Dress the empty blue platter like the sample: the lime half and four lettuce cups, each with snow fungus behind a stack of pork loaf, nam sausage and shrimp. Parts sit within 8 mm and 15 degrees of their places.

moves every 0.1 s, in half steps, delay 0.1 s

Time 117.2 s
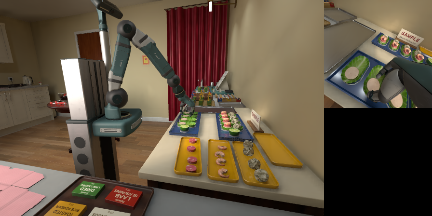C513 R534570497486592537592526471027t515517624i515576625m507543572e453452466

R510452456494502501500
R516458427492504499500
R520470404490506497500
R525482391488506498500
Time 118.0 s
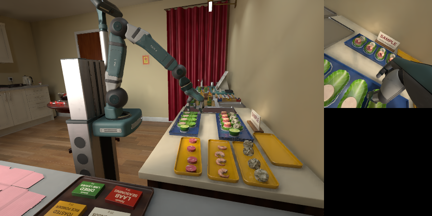C513 R541559465490596526591520464028t515517624i515577625m507543574e448451461

R525494381486504500500
R525496381486502498500
R525498381486502498500
R525498381488502498500
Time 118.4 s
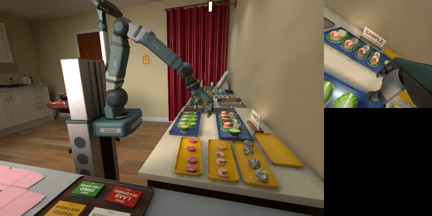C513 R547558442491598517590516459028t515517624i515577625m507543574e452452457

R525500381488502500500
R523502381486502498500
R523504383486502498500
R523506383486500498500
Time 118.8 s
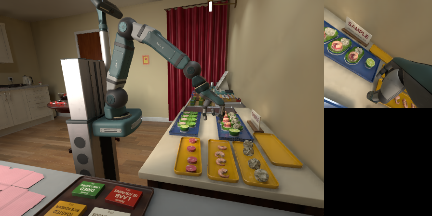C513 R552558419492599509589511457028t515517624i515577625m507543574e460454452

R523508383486500500500
R524510385486500500500
R524512385486500498500
R524512385486500498500
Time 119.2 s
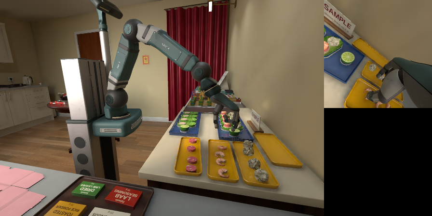C513 R558559396492600500589508456028t515517624i515577625m507543574e468459443

R524514385486500498500
R522516390488500498500
R521518396488500500500
R518522413490500499500
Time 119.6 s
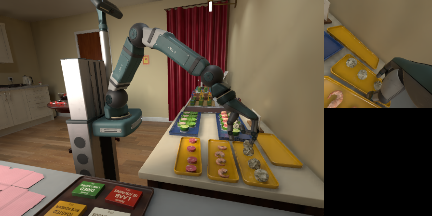C513 R563562373492599491589503455028t515517624i515577625m507543574e475465433

R515526433492500499500
R508520458494500499500
R503510481
hold
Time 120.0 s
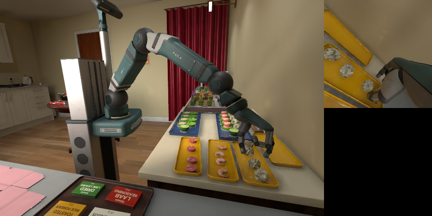C513 R566566361492599487590501455028t515517624i515577625m507543574e480472426

hold
R500510500
R500522500
R500528500
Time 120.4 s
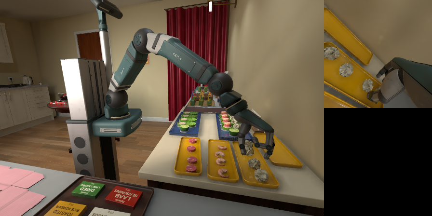C513 R566568361493599486590500456028t515517624i515577625m507543574e481473425

R500528500
R500522500
R500518500
hold
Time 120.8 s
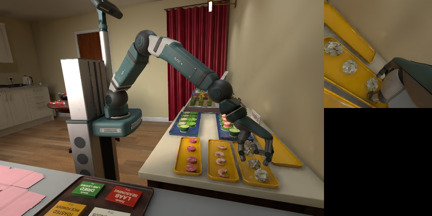C513 R566573361493599486590501456028t515517624i515577625m507543574e482475424

hold
hold
Rt500506500i500495500
hold
Ri500495500
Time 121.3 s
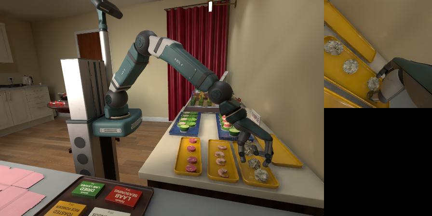C513 R566574361493599486590501456025t515519625i515575625m507543574e483475424

Rt500505500i500495500
Rt500504500i500495500
Rt500504500i500495500
Rt500502500i500497500
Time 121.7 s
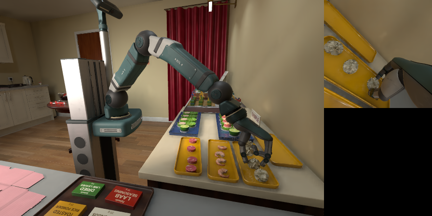C513 R566574361493599486590500456017t515524625i515570626m507543574e483475424

Rt500504499i500496499m500500499
Rm500500497
Rt500505499i500495499
Rt500505499i501495499m500500497
Rm500500497
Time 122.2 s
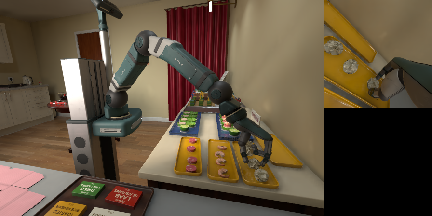C513 R566574361493599486590501456016t515525624i515568625m507543572e483475424

hold
R500498500
R500484500
R500472500
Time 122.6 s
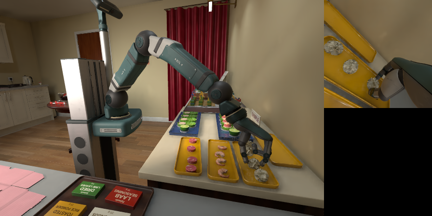C513 R566574361493599486590501456015t515525624i515568625m507543569e483475424

R500476502
hold
R500500500
hold
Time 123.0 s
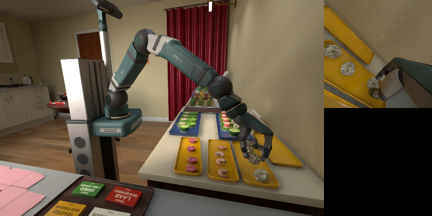C513 R566570361493599486590500456015t515525624i515568625m507543569e481473425

R498498502
R494488517500498500500
R489474534498496500500
R480466559498492500500
R474468583500490500500
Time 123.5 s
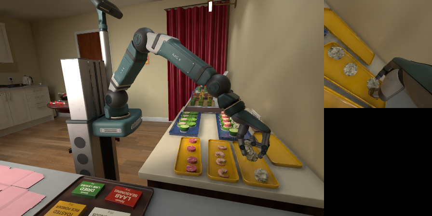C513 R564567364493599486590500457015t515525624i515568625m507543569e480471427

R470474597500490500500
R467478604502488500500
R467482608502486502500
R468486610500484502500
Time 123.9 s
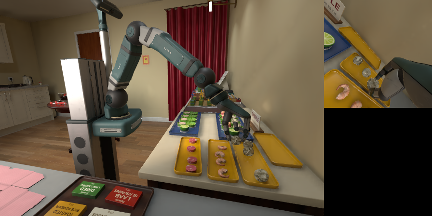C513 R558562382495599485593499464015t515525624i515568625m507543569e471461438

R468490610500484500500
R468492610502484500500
R468494610502482502500
R468496612502480502500
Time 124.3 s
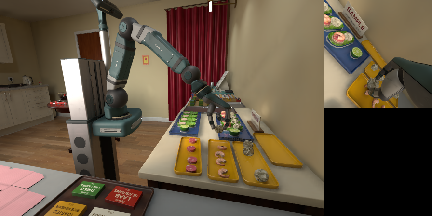C513 R551559404497599484597499474015t515525624i515568625m507543569e460455448

R468500612502480502500
R466504612502478500500
R468506612500476500500
R468508612502476502500
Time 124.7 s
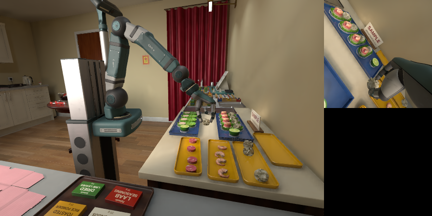C513 R544559425498599484599500488015t515525624i515568625m507543569e450452456

R469510610502476502500
R471514605502476500500
R475520593500476500500
R479528576500480502500
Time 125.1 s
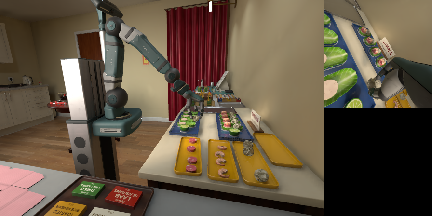C513 R537561446501599484600500505015t515525624i515568625m507543569e442451460

R486536555502486502500
R491538538502492500500
R497534521
R499524510
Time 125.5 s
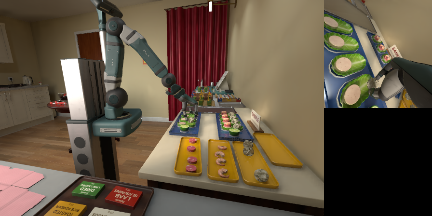C513 R533568457502599484599500516015t515525624i515568625m507543569e444451460

R501514504
hold
hold
hold
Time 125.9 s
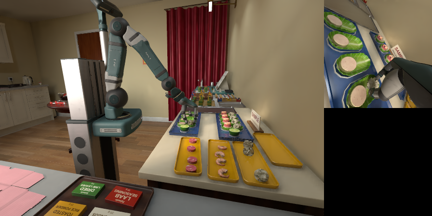C513 R533571459503599485599500516015t515525624i515568625m507543569e448451460

Rt500502500i500498500
R500498500t500501500i500499500
Rt500498500i500502500
Rt500497500i500503500
hold
Ri500501500m500500501
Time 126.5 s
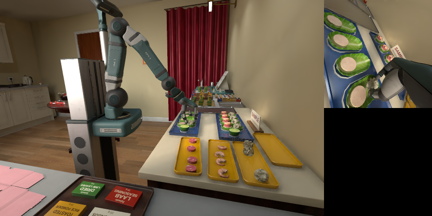C513 R533571459503599485599500516019t515523625i515571626m507543569e447451460

Rm500500503
Rm500500504
Rm500500504
hold
R500496500
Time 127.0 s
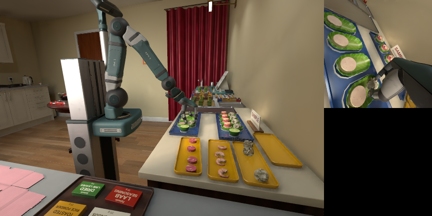C513 R533571459503599485599500516020t515522625i515571626m507543573e447451460

R500494500
R500494500
R500496500m499501501
hold
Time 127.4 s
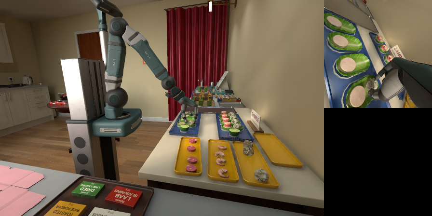C513 R533570459503599485599500516020t515522625i515571626m507543573e447451460

hold
hold
R500490498t500494500i500506500
R503476495500502500500
R512460482504510501500
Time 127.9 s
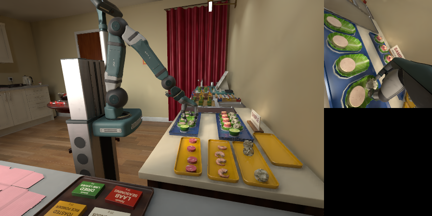C513 R533569458503599485599500516022t515521625i515572626m506544574e446451460

R523452464508520501500
R533458449512530500500
R538470440514534500500
R541482433514536500500
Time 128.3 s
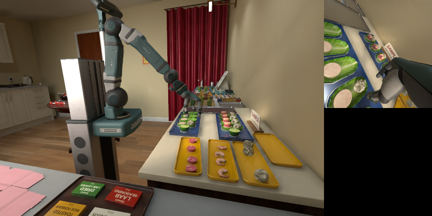C513 R538561453501599490600500504029t515516625i515577626m506544574e442451460

R543486431514536498500
R542488429514536496500
R540490429514536496500
R540492427514536496500
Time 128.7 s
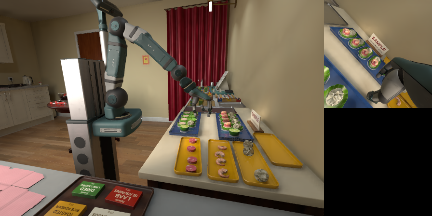C513 R547557439500600502597500475029t515516625i515577626m506544574e451452457

R542492425513536494500
R544494425515536492500
R543498423515536490500
R545506421513534490500
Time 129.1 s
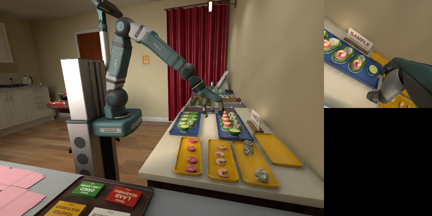C513 R555556426505599511589501454029t515516625i515577626m506544574e457453454

R545512419513534490500
R547520418514534488500
R546524416514534486500
R547528418512532484500
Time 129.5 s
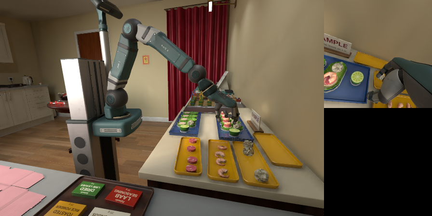C513 R567559409517597519573501432029t515516625i515577626m506544574e470459445

R545530421510530484500
R535532436508524487500
R525532452505516491500
R512520474501508496500
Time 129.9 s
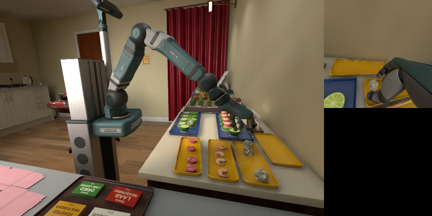C513 R576565395529593522559501419029t515516625i515577626m506544574e479466438

hold
hold
hold
R500512498
